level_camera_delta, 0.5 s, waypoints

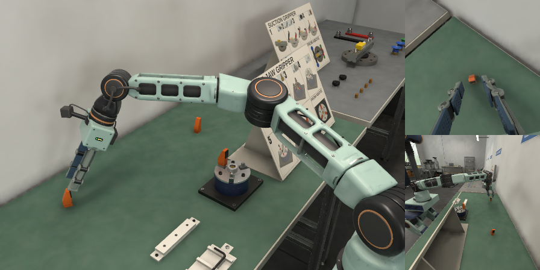R -334 637 787, -47 86 -17, -34 0 94, 43. Base. Camera 1573, 0 54 84, 100 0 0

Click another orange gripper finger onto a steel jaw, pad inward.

R481539492500501500485 B500500500
